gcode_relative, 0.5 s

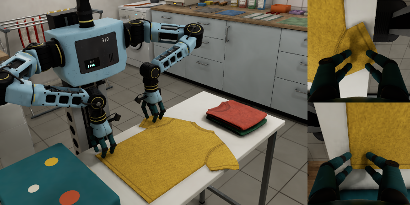R 355 -170 25, 0 0 -100, 100 0 0, 31, tips 19 -24 131, 19 24 131, -19 24 131, -19 -24 131. L 302 128 25, 0 0 -100, -100 -1 0, 32, tips 19 24 131, 19 -24 131, -19 -24 131, -19 24 131. Base. Camera 1182 -567 688, -69 55 -47, 65 76 -6

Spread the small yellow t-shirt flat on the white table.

T1 G91 G1 X0.6 Y0.1 Z-6.0 A0.0 B0.0 C0.0 S31.5
T2 G91 G1 X0.8 Y-0.5 Z-6.3
